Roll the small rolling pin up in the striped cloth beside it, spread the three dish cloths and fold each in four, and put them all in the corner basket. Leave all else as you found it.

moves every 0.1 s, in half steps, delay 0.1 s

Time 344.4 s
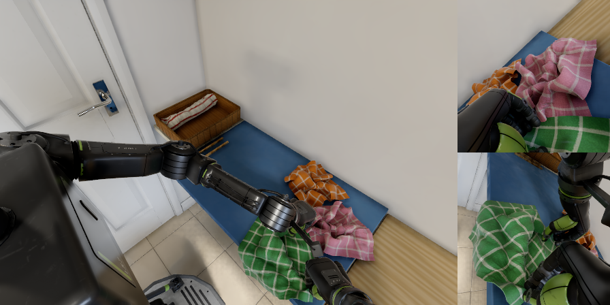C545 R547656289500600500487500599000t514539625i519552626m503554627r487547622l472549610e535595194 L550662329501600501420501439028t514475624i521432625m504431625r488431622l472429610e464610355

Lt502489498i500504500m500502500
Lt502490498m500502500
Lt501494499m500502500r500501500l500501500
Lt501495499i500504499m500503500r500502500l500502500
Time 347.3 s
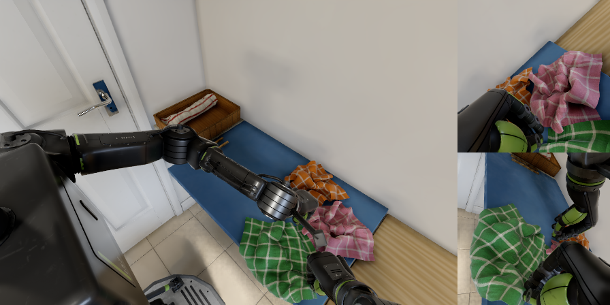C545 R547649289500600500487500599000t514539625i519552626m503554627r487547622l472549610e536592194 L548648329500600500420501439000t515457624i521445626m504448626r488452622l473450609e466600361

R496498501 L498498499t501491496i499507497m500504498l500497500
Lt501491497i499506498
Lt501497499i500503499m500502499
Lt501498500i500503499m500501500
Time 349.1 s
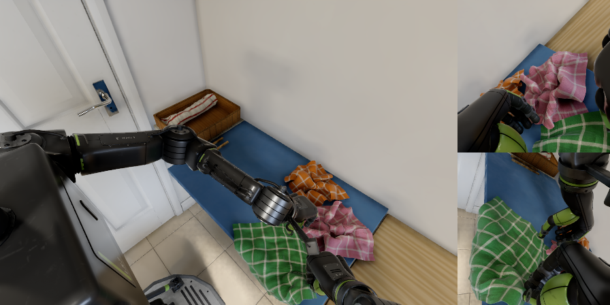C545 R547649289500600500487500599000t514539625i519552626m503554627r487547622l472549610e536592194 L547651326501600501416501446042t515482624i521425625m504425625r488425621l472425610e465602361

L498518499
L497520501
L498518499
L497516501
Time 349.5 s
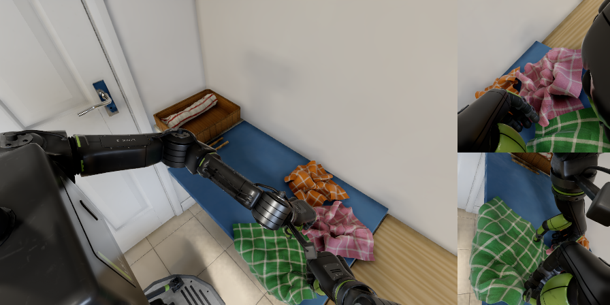C545 R547649289500600500487500599000t514539625i519552626m503554627r487547622l472549610e536592194 L546656325501600501416501446042t515482624i521425625m504425625r487424621l473422609e464604360

L496514499
L496512499
L497508501
hold
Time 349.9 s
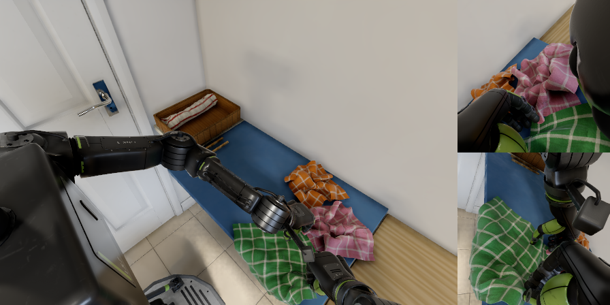C545 R547649289500600500487500599000t514539625i519552626m503554627r487547622l472549610e536592194 L546659325501600501416501446042t515482624i521425625m504425625r487424621l473422609e464606359

L497500501
hold
hold
L498504499
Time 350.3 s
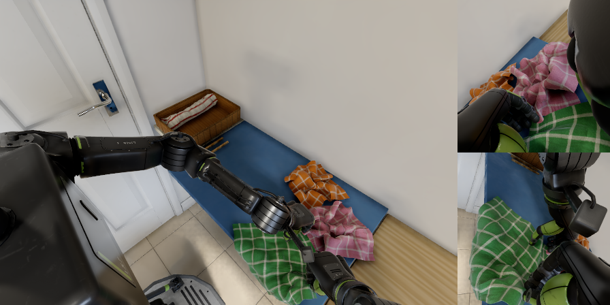C545 R547649289500600500487500599000t514539625i519552626m503554627r487547622l472549610e536592194 L546659325501600501416501446042t515482624i521425625m504425625r487424621l473422609e463606359

L498512499
L496516499
L496514499
hold
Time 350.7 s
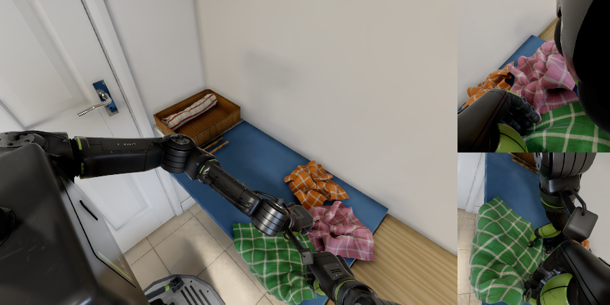C545 R547649289500600500487500599000t514539625i519552626m503554627r487547622l472549610e536592194 L547662325501600501416502446042t515482624i521425625m504425625r487424621l473422609e463607359

Lt501499500
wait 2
Lt501495500i500504500m500505500r500505500l500504500
hold
Lm500505500r500505500l500504500
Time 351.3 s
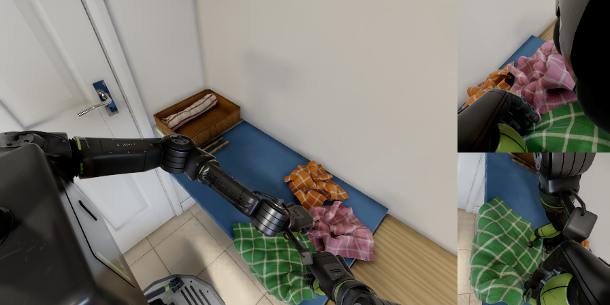C545 R547649289500600500487500599000t514539625i519552626m503554627r487547622l472549610e536592194 L547662325502600501416502446041t514482624i521425625m504426625r487425621l473423609e463607359

Lt500496500i500504500m500505500r500505500l500504500
L496508501t500496500i500504500m500505500r500505500l500505500
Lm500505500r500505500
Lt500496500i500504500m500505500r500505500l500505500
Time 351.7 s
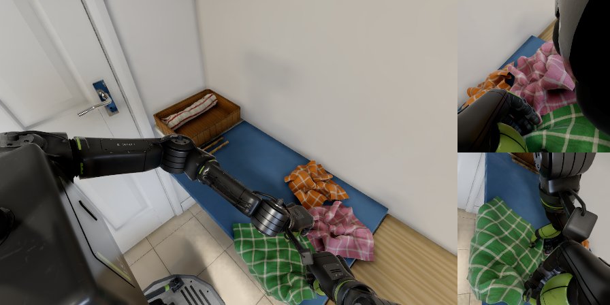C545 R547649289500600500487500599000t514539625i519552626m503554627r487547622l472549610e536592194 L547662325502600501416502446031t514477624i521430625m504433625r488433621l473430609e463607358

Lt501496500i500504500m500505500r500505500l500505500
Lt501496500m500505500r500505500l500505500
Lt501495500i500504500m500505500r500505500l500505500
Lt500495500m500505500r500505500l500505500
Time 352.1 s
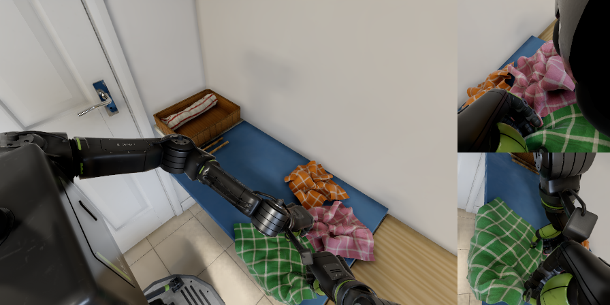C545 R547649289500600500487500599000t514539625i519552626m503554627r487547622l472549610e536592194 L547662325502600501416502446023t515474624i521433625m504439625r487439621l473435609e463607358

Lt500495500i500503500m500505500r500505500l500505500
Lt500495500i500503500m500505500r500505500l500505500
Lt500495500i500503501m500505500r500505500l500505500
Lt500495500i500503501m500505500r500505500l500505500
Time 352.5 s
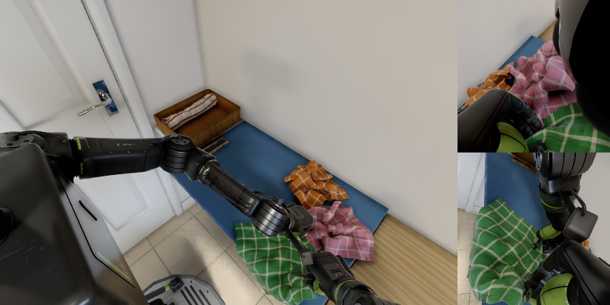C545 R547649289500600500487500599000t514539625i519552626m503554627r487547622l472549610e536592194 L547662325502600501416502446013t515469624i521437625m504445625r487445622l473442609e463607358

Lt500495500i500504500m500505500r500505500l500505500
Lt500495500i500505500m500506500r500505500l500505500
Lt500494500i500505500m500505500r500504500l500505500
Lt500494500r500503500l500504500
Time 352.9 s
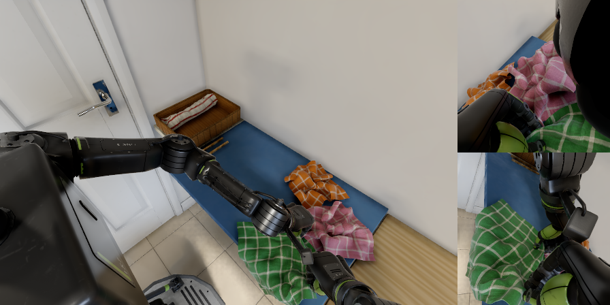C545 R547649289500600500487500599000t514539625i519552626m503554627r487547622l472549610e536592194 L547662325502600501416502446003t515465625i521443625m504451626r487451622l473448610e463607358

Li500505500m500501499
Lt500497499i500505500
Li500506500
Lt501493498i500502499
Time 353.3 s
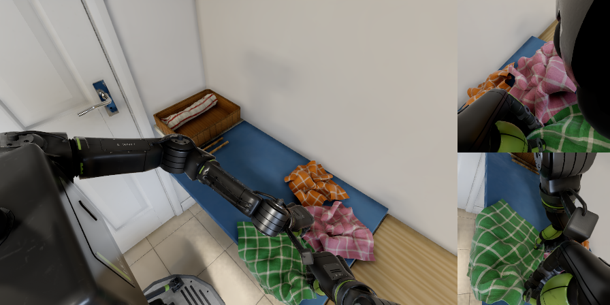C545 R547649289500600500487500599000t514539625i519552626m503554627r487547622l472549610e536592194 L547661325502600501416502446000t515464626i521447626m504451626r487453622l473451609e463607358

Lt501485496i500505498m501504499
Lt502477493i499509496m501506498
Lt503473490i499512495m501507497
Lm500508496
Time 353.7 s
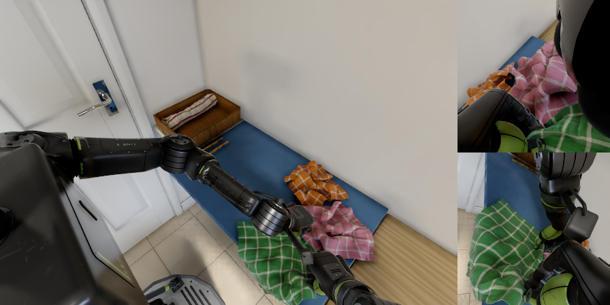C545 R547649289500600500487500599000t514539625i519552626m503554627r487547622l472549610e536592194 L547661325502600501416502446000t514463625i521447626m504450626r487453622l473451609e463607359

hold
Lt503474489
hold
hold
Li499513495
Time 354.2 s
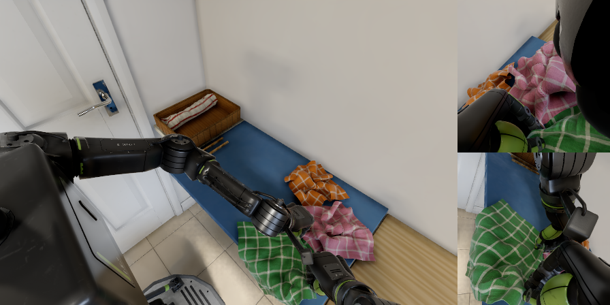C545 R547649289500600500487500599000t514539625i519552626m503554627r487547622l472549610e536592194 L547661325502600501416502446000t514462625i521447626m503450626r487453622l473451609e463607358

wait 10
L495502503
L495494503e503490503
L496482501
L496468499
L496462499
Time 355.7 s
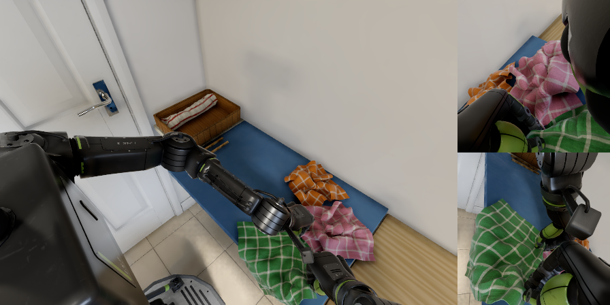C545 R547649289500600500487500599000t514539625i519552626m503554627r487547622l472549610e536592194 L547660325501600501416501446000t514462625i521447626m503450626r487453622l473451609e464606359

L497462501
L497464501
L497466501
L497472501
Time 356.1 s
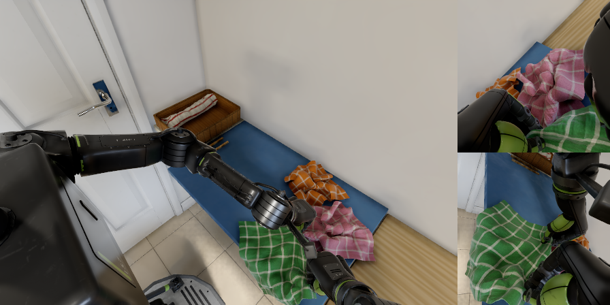C545 R547649289500600500487500599000t514539625i519552626m503554627r487547622l472549610e536592194 L546652325501600501416501446000t515462625i521447626m503450626r487453622l473451609e464602361

L498478499
hold
hold
hold
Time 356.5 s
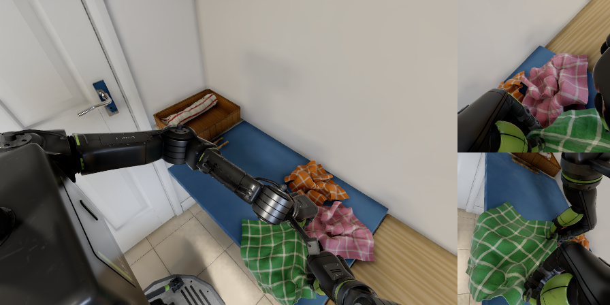C545 R547649289500600500487500599000t514539625i519552626m503554627r487547622l472549610e536592194 L547648325501600501416501446000t515462625i521447626m503450626r487453622l473451609e465601361

hold
L496498501
hold
hold
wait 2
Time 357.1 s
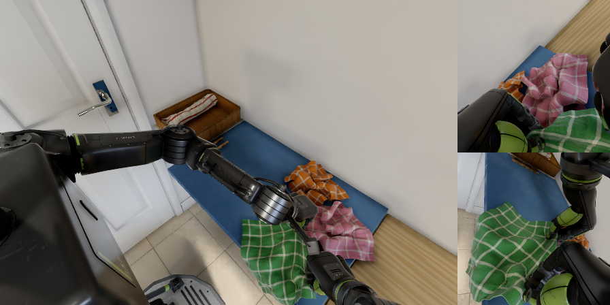C545 R547649289500600500487500599000t514539625i519552626m503554627r487547622l472549610e536592194 L546649325501600501416501446000t515462625i521447626m503450626r487453622l473451609e465601361

hold
R496480505502500501500 L498482506501504498500
R494462511504500499500 L496462511501510496500
R493444517508500501500 L494444519502514492500e493462534
R489432520510500501500 L495432522502518492500e492450539
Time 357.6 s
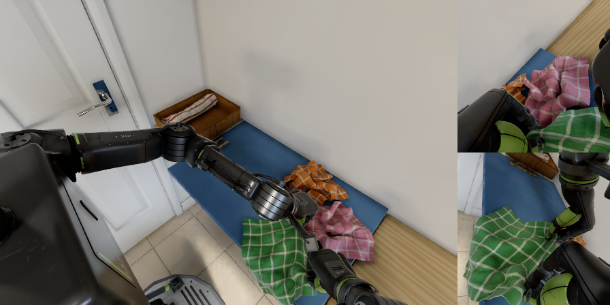C545 R546644291500600502487498599000t514539625i519552626m503554627r487547622l472549610e536591194 L546644327503600501413503450000t515462625i521447626m503450626r487453622l473451609e464597365

R489426522510500501500 L495428523504518493500e488454538
R489426522510500501500 L495428523504518493500e485462533
R491428522510500501500 L495428523503518490500e484468531
R488430525510500501500 L494430525503520490500e479468533
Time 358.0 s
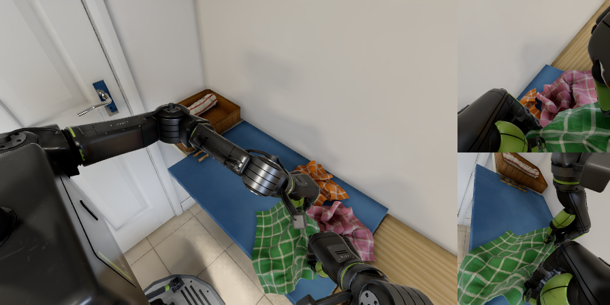C545 R545629296499600510487490599000t514539625i519552626m503554627r487547622l472549610e538589195 L546629332509599504408510463000t515461625i521447626m503450626r487453622l473451609e460588373

R478446537508500502500 L489444534502518494500
R468460548506500502500 L484460543502518494500
R461472557504500499500 L482472551500518494500
R458476558504500499500 L480478555499516496500
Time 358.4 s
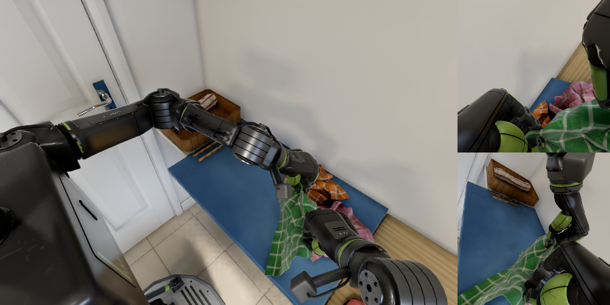C545 R541619303498599515487485598000t514539625i518552626m503554627r487547622l472549610e540592201 L545619338514599504405515474000t515461625i521447626m503450626r487453622l473451609e455585380

R458478560504500499500 L479478554499516496500
R456478559506500500500 L479478554499516496500
R456478559 L479478554499516496500
R458476558504500501500 L480478555499516496500
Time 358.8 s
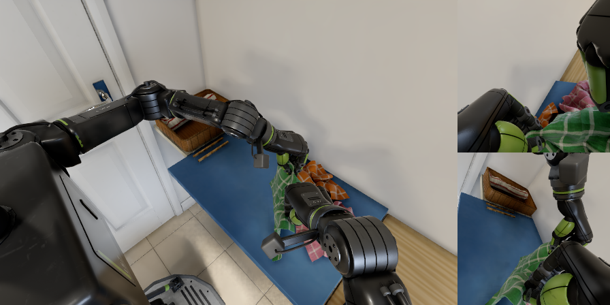C545 R531614318498598519487481597000t514539625i518552626m503554627r487547622l472549610e546600219 L540614352519598502403519487000t515461625i521447626m503450626r487453622l473451609e442584390

R458478560506500502500 L480478555499518496500
R458478560506500500500 L480478555499518496500e454488525
R456478559504500499500 L479478554502516494500
R456478557504500499500 L479478554502516494500
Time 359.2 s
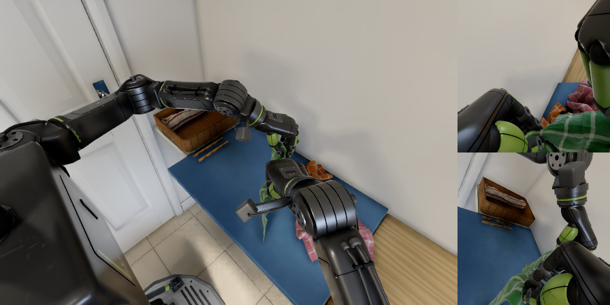C545 R523610331497597522487478597000t514539625i518552626m503554627r487547622l472549610e548603236 L537610363522598499402522500000t515461625i521447626m503450626r487453622l473451609e432582395

R458478558506500500500 L479478554499516496500
R458478558 L479480552499516496500
R455484557504500501500 L473486550499514496500
R451492556 L465492550501510498500
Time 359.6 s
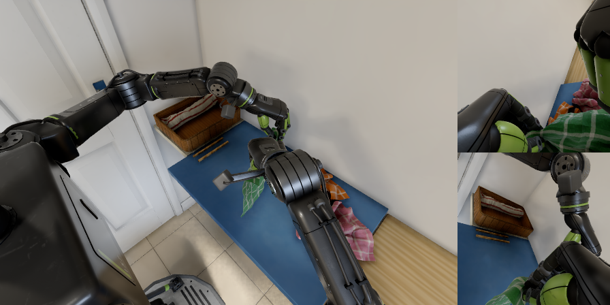C545 R515606342497597525487475596000t515539625i518552626m503554627r487547622l472549610e548603248 L533606373525597497404525510000t515461625i521447626m503450626r487453622l473451609e426582397

R449496555502498501500 L461496549500508500500
R449498555 L460496546500506500500
R449498555501498498500 L460498546500506500500
R449498553501498498500 L460498546500506500500
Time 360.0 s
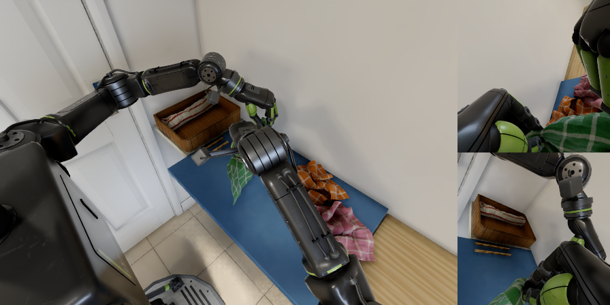C545 R503605356496597526487474596000t515539625i518552626m503554627r487547622l472549610e543603268 L524605386526596495405526517000t515461625i521447626m503450626r487453622l473451609e415583400

R449498553500498500500 L460500546499506502500e465498505
R449498553 L460498546499508502500
R449496553502498501500 L460496546502508501500
R449498553 L460498546500506500500
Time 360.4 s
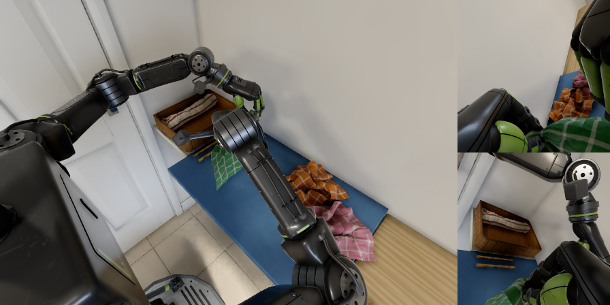C545 R493605368496597525485475596000t515539625i518552626m503554627r487547622l472549610e537601282 L516605396525597494406526522000t515461625i521447626m503450626r487453622l473451609e408583401

R451498554502498501500 L461498544500506500500
R452496552 L463498545500506500500
R456496547501498498500 L466496542500506500500
R459498542 L468496534500506500500
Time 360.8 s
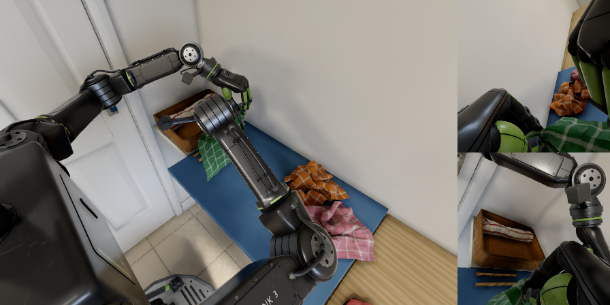C545 R482605381495597525484474595000t515539625i518552626m503554627r487547622l472549610e529599293 L507605406525596493407526526000t515461625i521447626m503450626r487453622l473451609e403584401

R466498533502498501500e480478529 L474498528502504501500
R476498524e494468519 L481498521502502501500
R488496511e499476510 L491496508
hold
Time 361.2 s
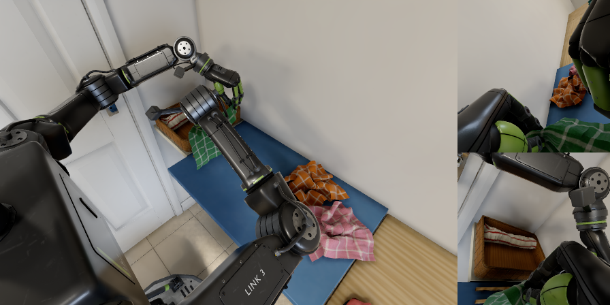C545 R476605388495597525483474595000t515539625i518552626m503554627r487547622l472549610e526594298 L502605413525596492408526529000t515461625i521447626m503450626r487453622l473451609e401584401

hold
hold
L499498497
hold
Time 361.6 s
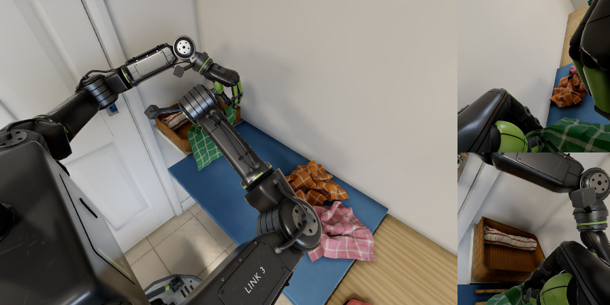C545 R475605388495597526483474595000t515539625i518552626m503554627r487547622l472549610e526594298 L502605412525597492408526529000t515461625i521447626m503450626r487453622l473451609e401584401

hold
hold
hold
hold
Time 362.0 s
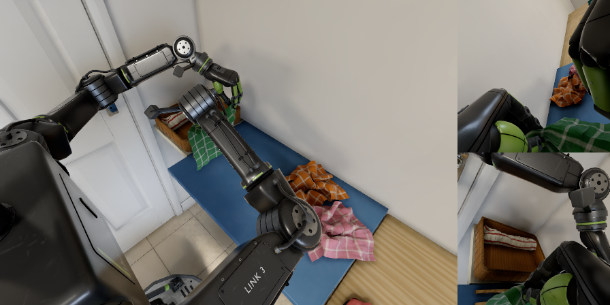C545 R475605388495596526483474595000t515539625i518552626m503554627r487547622l472549610e526594298 L502605413525597492408526529000t515461625i521447626m503450626r487453622l473451609e401584401

R501498496 L502496494
R502498494
L502496494
hold
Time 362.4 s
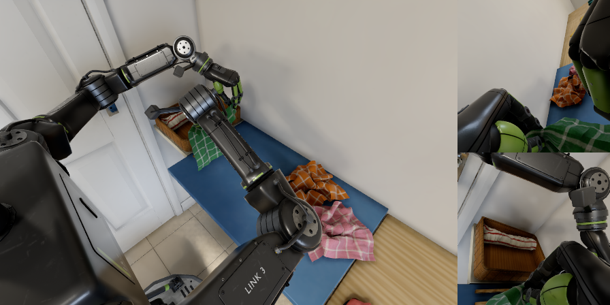C545 R476605388495596526483474595000t515539625i518552626m503554627r487547622l472549610e526594297 L502605412525597492408526529000t515461625i521447626m503450626r487453622l473451609e401584401

R499498496
hold
hold
hold
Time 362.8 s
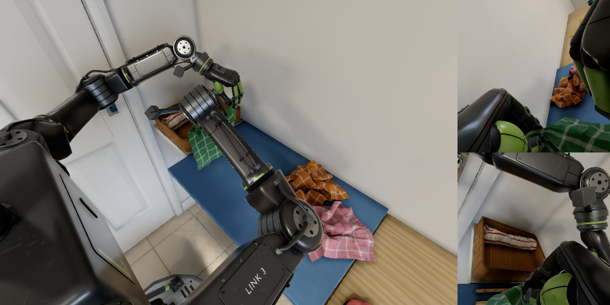C545 R476605388495596526483474595000t515539625i518552626m503554627r487547622l472549610e526594297 L502605412525597492408526529000t515461625i521447626m503450626r487453622l473451609e401584401

hold
hold
hold
hold
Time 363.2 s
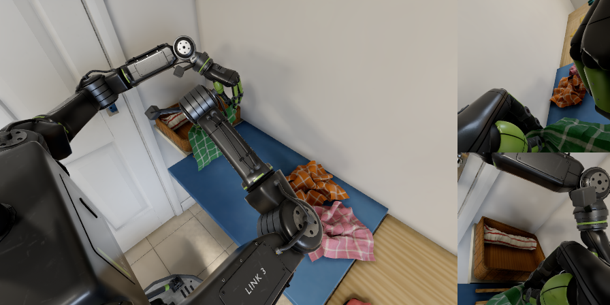C545 R476605388495596526483474595000t515539625i518552626m503554627r487547622l472549610e526594297 L502605412525597492408526529000t515461625i521447626m503450626r487453622l473451609e401584401

hold
hold
hold
hold
